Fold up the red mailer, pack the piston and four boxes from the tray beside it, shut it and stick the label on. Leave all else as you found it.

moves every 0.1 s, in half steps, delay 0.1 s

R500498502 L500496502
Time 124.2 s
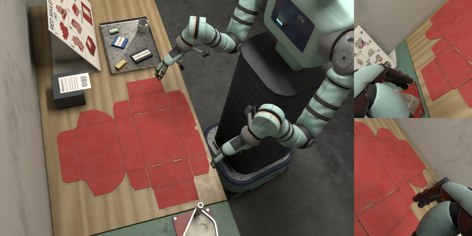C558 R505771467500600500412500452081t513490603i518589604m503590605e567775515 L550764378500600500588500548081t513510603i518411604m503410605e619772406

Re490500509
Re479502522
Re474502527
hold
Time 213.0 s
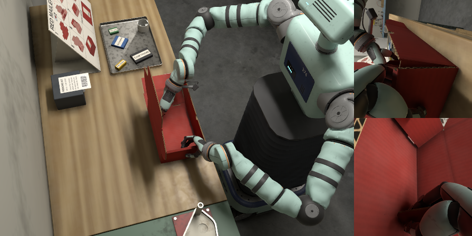C558 R497803445471595509462498407000t509537602i516546604m504548603e538763532 L522796397443582491525506403019t513469603i517437605m503438604e609764337

Rt506511496i501493497 L499520502t503491497
Rt505510496i501493498m500501500 L498522500t503492497i500505499
R500520502t505510497i501494498 L498522500i500504499m500499500
R500516502t504509497m500501500 L498520500t504492498
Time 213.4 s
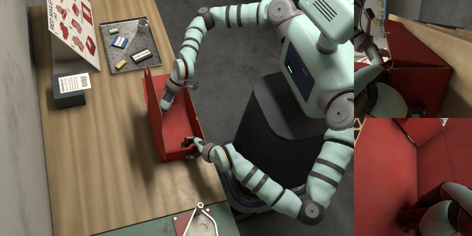C558 R497804445472595509462497407000t509536602i517545603m504549604e538763532 L522799397443581491525507403020t512469603i517436605m503437605e610766338

R500512502 L500518498t504492498i500505500
R502508501t504509497i500495499 L500522498t502492498
R502504501t504508497 L500524498
R500500500 L499528496
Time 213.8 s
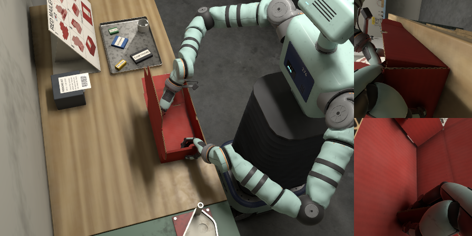C558 R497803445472596509462498407000t510536603i517546604m504550604e538762532 L522800398443582491525507403022t512470603i517435605m503436604e610766338

R500498498i500493497 L499532496
L499534494
L499536494
R499500496500500500500 L500500498500500500500
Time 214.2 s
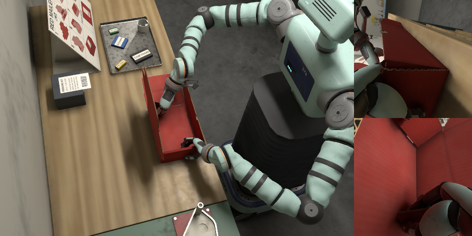C558 R497803445472596510462498407000t510536603i518546604m504550604e538762532 L522800398445583492525507404022t510470603i516435605m503436604e610766338

hold
L498502499t503490497i501507499m500502500
hold
Li500507499
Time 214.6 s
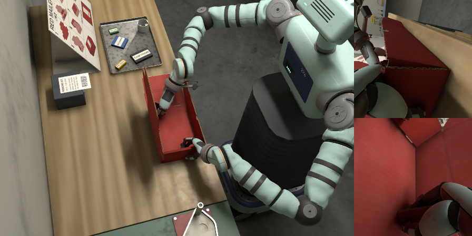C558 R497803444472596509462498407000t511536603i518546604m504550604e538762533 L522800397446584492526507404021t512469603i517436605m503436604e610765338

hold
Lt501490497
Lt501487496i500509499m500502500
L501504496498502507500t503477490i500516497m501506499
L502504493497502511500t504471484i499520494m501508497
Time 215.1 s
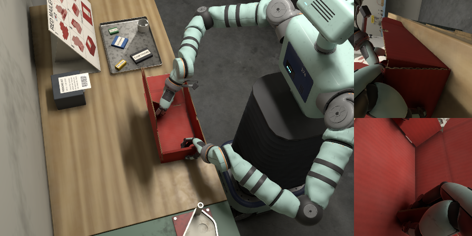C558 R497802445472596509462498407000t511536603i518546604m504550604e538762533 L522800398446584491526507404020t511470604i518437605m503437605e610765338

L504504491t504471484
L504502491t504470484i499519494m500507498
L502500493
L503498495501504506500
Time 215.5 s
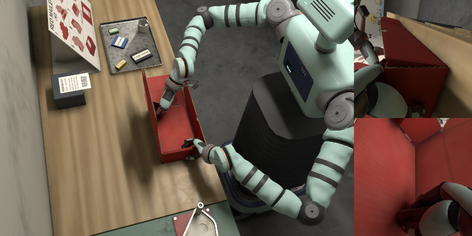C558 R497802445472596509462498407000t511536603i518546604m504550604e538762533 L522800396444582489526505404013t512467603i517441604m504441603e611765337

L503496497
L502494500t503471483
L502494500
Rt502507498
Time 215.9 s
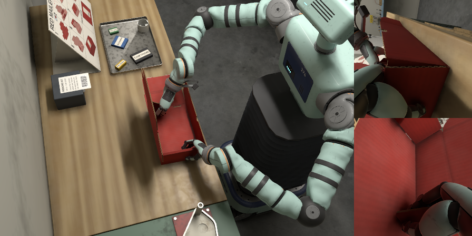C558 R497802444472596509462498407000t511536603i518546604m504550604e538762533 L522799395444582489526505404012t513466603i518442605m504442604e611765337

hold
hold
L504494501
L504494499
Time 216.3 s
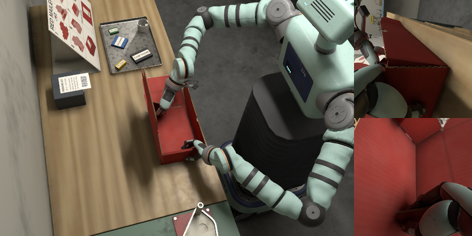C558 R497802444472596509462498407000t511536603i518546604m504550604e538762533 L522799395443582490526505403012t513466603i518442604m504442604e611765337

L503494497
L505494497
hold
Lt501471483
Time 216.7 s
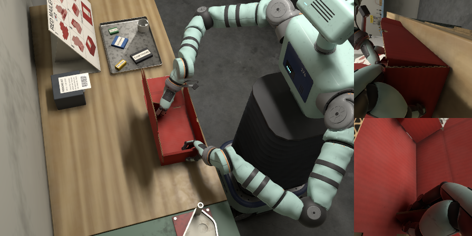C558 R497802444472596509462498407000t511536603i518546604m504551604e538762533 L522799394443582489526505404012t513466603i518442604m504442604e612764336

hold
hold
L501502506t500476488i499512497m500502500
L501508506t499480491i499510498m500501500
L503506505t498483492i499507498m500499500
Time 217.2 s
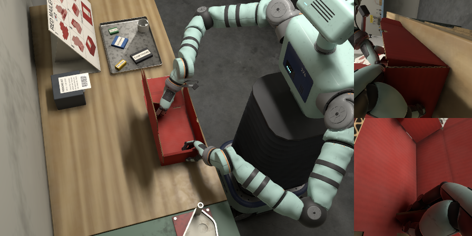C558 R497802444472596509462498407000t511536603i518546604m504551604e538762533 L522799394443582489526505404012t512467603i518442605m504442604e612765336

L503506505501502504500t498485493i500506498
Lt498486494i500505499m500499500
Lt499487494i500504499
L503504503t500483493i500506499m500501500
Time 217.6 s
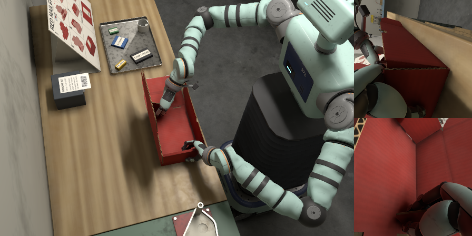C558 R497802444472596509462498407000t511536603i518546604m504551604e538762533 L522800395443582490526506404015t511468604i517441605m504440604e612765337

L502502501t502473486i500514496m500505498
L502500500t503469483i500517495m500507498
L504498499t503468482i500518494m500507498
L504496499
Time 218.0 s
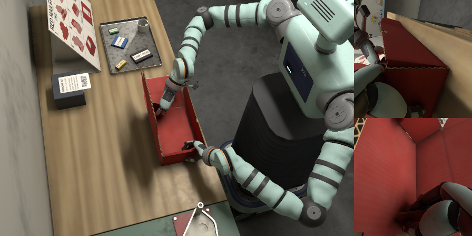C558 R497802444472596509462498407000t511536603i518546604m504551604e538762533 L522800395444582490526506404011t511467603i518443605m504443603e612765336

Rt501507497 L504494499
L504492499
Lt502470482i498514495
hold
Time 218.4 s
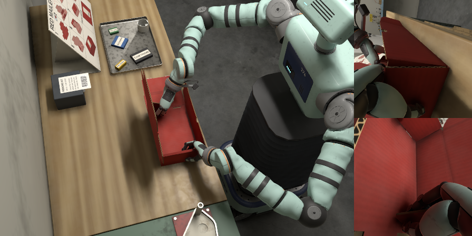C558 R497802444472596509462498407000t510536603i518545604m504551604e538762533 L522799394444582489527505404008t512465603i519445604m504444603e612764336

hold
L503500505t501476487i500510496m500502499
L502506508t500479490i500507498m500501500
L502506508t499482492i500505499m500500501
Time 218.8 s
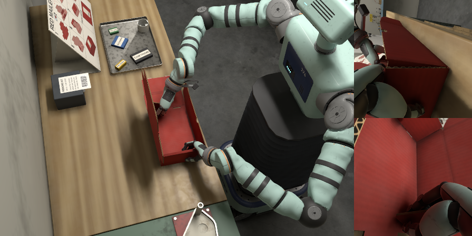C558 R497802444472596509462498407000t510536603i518545604m504551604e538762533 L522799394443582489527505404008t511465603i517445604m504444603e612765336

Lt499484493i500504499m500499501
Lt499485493i500503499m500499500
Lt499485494i500503499m500499500
Lt501482492i500505498m500501499
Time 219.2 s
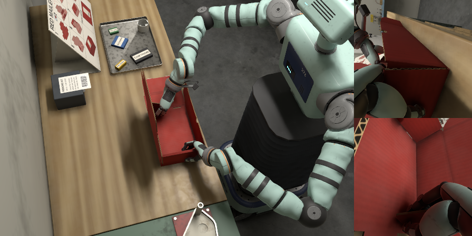C558 R497803444472596509462498407000t510536603i518545604m504551604e538762533 L522800394444582490526506404011t510467604i518444605m504443604e612765336

L503502503t503472485i499512496m500505498
L502500501t504467481i499515495m500506498
L504498501t504467481i499515495m500506498
L504496501t504467481
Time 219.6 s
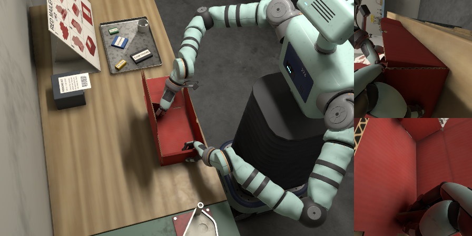C558 R497803444472596509462498407000t510536603i518545604m504551604e538762533 L522800394444582490526506404007t511466604i517447604m504445603e612765336

L504494501i500511496
L504492501
Lm500504499
Lt503469481
